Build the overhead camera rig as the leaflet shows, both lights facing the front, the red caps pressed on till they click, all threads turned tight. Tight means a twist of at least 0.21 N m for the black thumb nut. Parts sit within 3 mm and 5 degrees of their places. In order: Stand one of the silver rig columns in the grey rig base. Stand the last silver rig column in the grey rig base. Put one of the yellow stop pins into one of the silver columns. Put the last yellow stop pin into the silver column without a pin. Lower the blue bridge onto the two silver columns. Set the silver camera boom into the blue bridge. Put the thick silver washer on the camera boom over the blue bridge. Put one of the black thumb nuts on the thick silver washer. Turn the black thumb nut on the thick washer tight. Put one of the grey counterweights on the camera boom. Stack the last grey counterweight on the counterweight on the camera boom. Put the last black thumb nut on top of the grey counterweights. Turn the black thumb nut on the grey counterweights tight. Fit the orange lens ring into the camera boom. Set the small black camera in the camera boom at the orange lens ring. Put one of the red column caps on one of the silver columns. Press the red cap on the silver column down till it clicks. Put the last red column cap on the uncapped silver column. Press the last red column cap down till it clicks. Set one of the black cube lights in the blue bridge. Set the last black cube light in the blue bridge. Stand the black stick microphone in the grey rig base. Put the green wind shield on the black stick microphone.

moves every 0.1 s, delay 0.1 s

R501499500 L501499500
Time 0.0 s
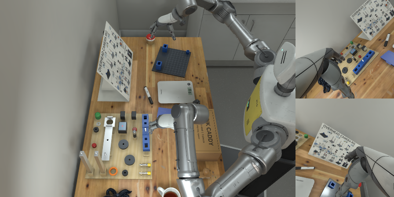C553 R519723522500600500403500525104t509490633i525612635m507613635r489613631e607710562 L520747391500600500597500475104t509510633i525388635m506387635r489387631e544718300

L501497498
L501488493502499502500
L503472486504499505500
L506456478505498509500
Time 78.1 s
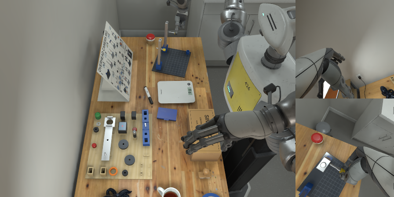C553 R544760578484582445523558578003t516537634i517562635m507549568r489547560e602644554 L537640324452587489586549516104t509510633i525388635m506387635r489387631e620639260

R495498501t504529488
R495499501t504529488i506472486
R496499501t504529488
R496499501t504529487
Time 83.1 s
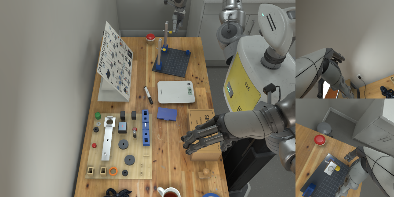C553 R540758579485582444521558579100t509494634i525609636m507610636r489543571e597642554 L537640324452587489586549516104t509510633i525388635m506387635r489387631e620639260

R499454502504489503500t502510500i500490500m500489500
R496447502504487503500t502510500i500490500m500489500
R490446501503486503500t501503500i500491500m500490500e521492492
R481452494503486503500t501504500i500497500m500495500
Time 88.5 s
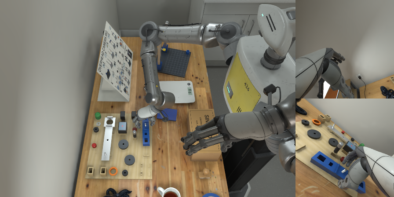C553 R496795426504600501400504497051t513517634i525584636m507584635r489543571e504703503 L537640323452587489586549516104t509510633i525388635m506387635r489387631e620639260

R501507501t501504500i500495500m500495500
Rt501504500i500494500m500495500
Rt501504500i500494500m500495500
Rt501504500i500494500m500496500
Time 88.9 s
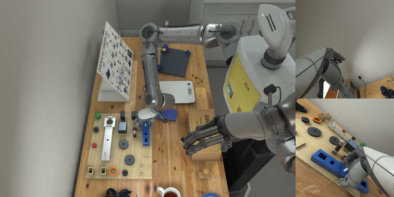C553 R496797426504600500400504497040t514521634i525578636m507578635r489543571e505705503 L537640323452587489586549516104t509510633i525388635m506387635r489387631e620639260

Rt501504500i500494500m500496500
Rt501504500i500494500m500496500
Rt500499500i500499499m500496500
R501500501t500505499i500496499m500498499
Rt501518496i499490497m500494497r500500498
Rt503529492i498485496m500489496r500500497
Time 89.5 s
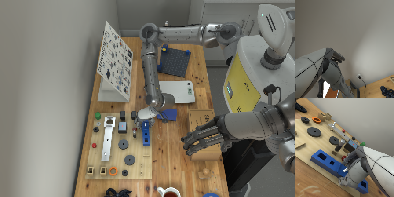C553 R495797426504600500400504497034t514523634i526573635m507573635r489543571e505705503 L537640323452587489586549516104t509510633i525388635m506387635r489387631e620639260

Rt503532490i498483495m499487495r500500497
R501497500t503531490m499486495r500500497
R501488500t503531490i498482495r500500497
R501477501500501500500t503531490r500500497
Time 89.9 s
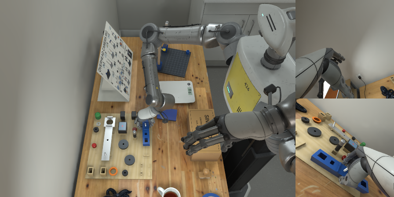C553 R496797426504600500400504497030t515526634i526572636m506572635r489543568e505705503 L537640323452587489586549516104t509510633i525388635m506387635r489387631e620639260

R501467503500507500500t503531490r500501497
R502463505500514500500t503531490r500501497
R502461508500520501500t503531489r500501497
R503463512501523500500t503532489r500501497
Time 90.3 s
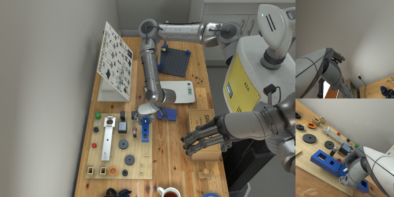C553 R496785427504600500400504507030t514526634i526572636m507572635r489544564e503699504 L537640323452587489586549516104t509510633i525388635m506387635r489387631e620639260

R504464516501523500500t503531489
R504465519501523500500t503531490r500501499
R505468522501524500500t503531490r500502499e495478501
R506470525501524500500t503531490e494469500
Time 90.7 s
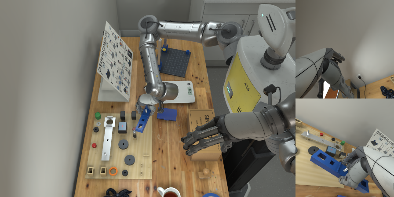C553 R497770433503600499408503539030t515526634i526572636m507572635r489545561e503694505 L537640323452587489586549516104t509510633i525388635m506387635r489387631e620639260

R507471527501524500500t503531490e495464502
R507472529501524500500t503531490e499463505
R507474530501524500500t503531490e501464508
R507476532501524500500t503531490e505463510
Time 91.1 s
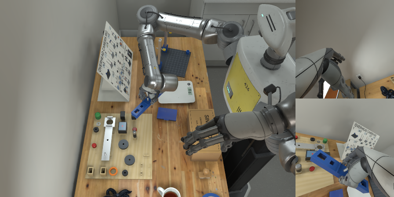C553 R499758443502600498427503568030t515526634i526572636m507572635r489547560e501680506 L537640323452587489586549516104t509510633i525388635m506387635r489387631e620639260

R507478534501524499500t503531490e508463513
R507478534501524499500t503531490e511463515
R508479534501524500500t503531490e513464516
R508481535501524500500t503531490e516471519
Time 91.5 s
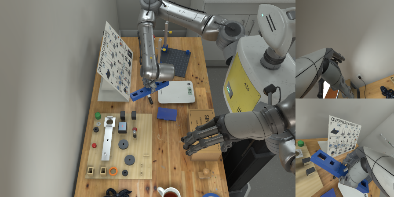C553 R502749457501600497455503589030t515526634i526572636m507572635r489547560e505665512 L537640323452587489586549516104t509510633i525388635m506387635r489387631e620639260

R508482536501524499500t503531490
R508483536501524499500t503531490
R508484537501524500500t503531490
R508485537501523500500t503531490
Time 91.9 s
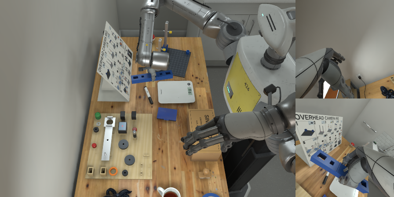C553 R505741471500600498488502599030t515526634i526572636m507572635r489547560e513656523 L537640323452587489586549516104t509510633i525388635m506387635r489387631e621639260

R508486537500523499500t503531490
R509487536500523499500t503531490i497482494
R509487536501524500500t503531490
R508488537501524500500t503531490
